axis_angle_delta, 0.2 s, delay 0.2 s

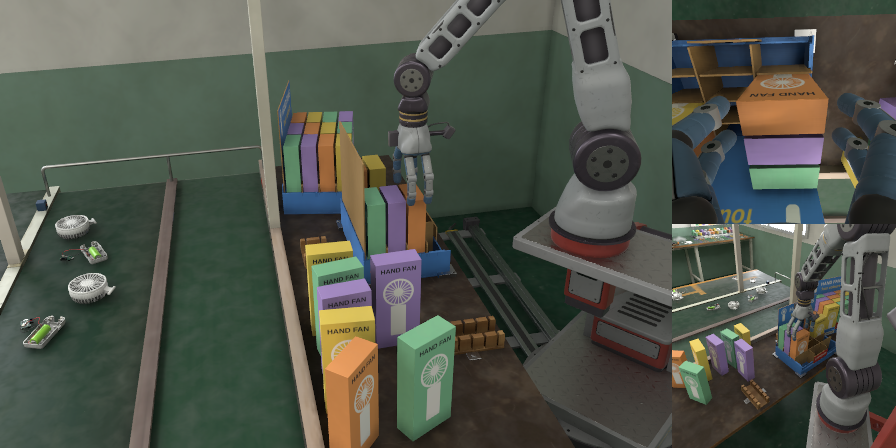R 494 -327 208, 0 0 -100, 59 81 0, 98, tips 18 -57 147, 18 57 147, -18 57 147, -18 -58 147. Base. Camera 1546 492 834, -62 -63 -47, -70 72 -4

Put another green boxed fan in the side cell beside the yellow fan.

position: 5.8 5.1 2.9; rotation: 0.01 -0.01 -1.00 9.9; gripper: 9.8; thumb: 0.0 -0.1 0.0; index: 0.0 0.0 0.0; middle: 0.0 0.0 0.0; ring: 0.0 0.0 0.0
base: 0.0 0.0 0.0
